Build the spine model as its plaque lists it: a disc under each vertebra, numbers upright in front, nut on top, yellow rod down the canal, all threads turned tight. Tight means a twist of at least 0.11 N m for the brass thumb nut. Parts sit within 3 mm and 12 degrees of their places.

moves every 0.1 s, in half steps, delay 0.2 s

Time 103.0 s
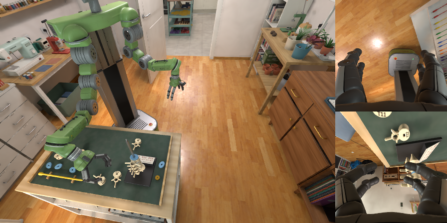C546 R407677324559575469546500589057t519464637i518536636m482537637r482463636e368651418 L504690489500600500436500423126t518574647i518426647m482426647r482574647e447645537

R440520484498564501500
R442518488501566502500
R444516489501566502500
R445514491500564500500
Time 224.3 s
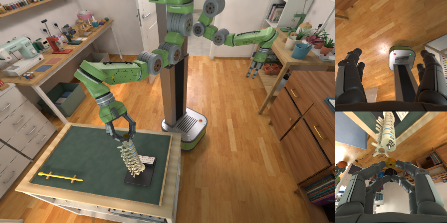C546 R451613336532589467574499568018t518482647i518517647m482507644r482492644e472581418 L649653496500600500437500422126t518574647i518426647m482426647r482574647e592607543

R501496504499500503500t500504499
Rr500496501
Rr500498501
hold
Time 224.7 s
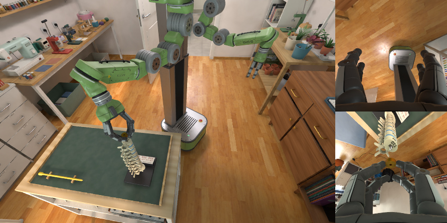C546 R451613336531589467573500569019t518482647i518517647m482510644r482489644e471581418 L650653496500600500437500422126t518574647i518426647m482426647r482574647e592607543

hold
hold
hold
R497508508t500507497i500490497m500496499r500505498
R494520513t500508497i500489496m500495498r500506498
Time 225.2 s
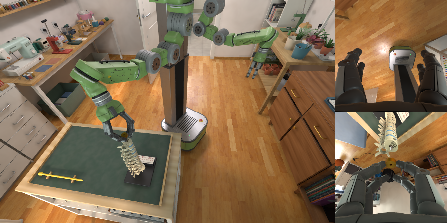C546 R451613336531589467573500569019t518482647i518517646m482511644r482487645e471581418 L650653495500600500437500422126t518574647i518426647m482426647r482574647e592607543

R494524513t500509497i500488496m500495498r500506498
R493522511
R497520508
R500518504
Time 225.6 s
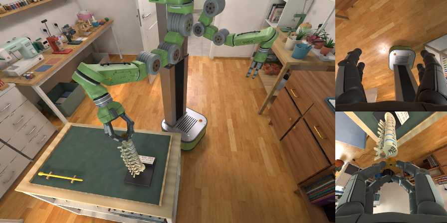C546 R450617337531589467573500569018t518483646i518517646m482507643r482492643e471585420 L650653496500600500437500422126t518574647i518426647m482426647r482574647e592607543

R501514504t500507497i500489496m500499500r500501500
R501512504
R500506504500502500500t500507498i500489497m500500501r500499500
R499502503500506500500i500490497
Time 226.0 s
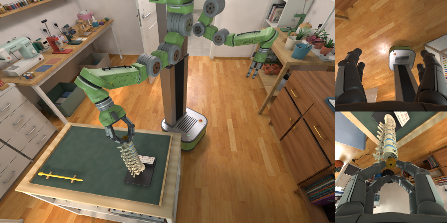C546 R450622338531589467573500569018t518483646i518517646m482507643r482493644e471588420 L650653495500600500437500422126t518574647i518426647m482426647r482574647e592607543

R499500503500516500500i500489497m500499500
R499500503500526500500t500508497i500487496m500498499r500502499
R497500503500534500500t500509497i500486495m500497498r500504499
R497500503500536500500t500510496m500496498r500505498
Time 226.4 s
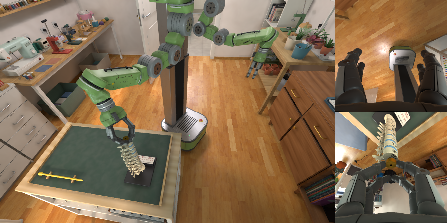C546 R450622338528589464578500562018t518482647i518517647m482507644r482492644e473590422 L650653496500600500437500422126t518574647i518426647m482426647r482574647e592607543

R496500501500538500500t501511496i500485494m500495498r500505498
R496500501500538500500i500484494m500495498r500505498
R497500503500536500500t501511496r500505498
R497500503499536498500
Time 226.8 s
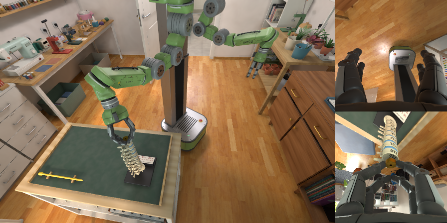C546 R449622337517589458592500539018t518483647i518517646m482506643r482493643e477595424 L650653496500600500437500422126t518574647i518426647m482426647r482574647e592607543

R497500503500538500500
R497500503500534500500
R497500503500522500500
hold
